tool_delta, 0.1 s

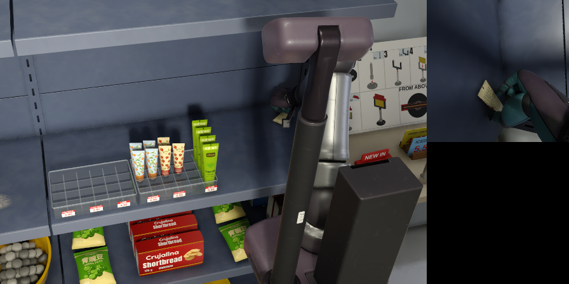R 289 1102 1562, 32 83 45, -81 0 58, 16, tips 15 25 125, 15 67 126, 6 44 74, -10 40 66, -22 39 60. Base. Camera 1967, 3 62 78, 100 -4 0

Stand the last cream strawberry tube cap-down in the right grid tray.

R500500501500500500484t500504500i500495500m500500500r500500500l501500499 B500500500
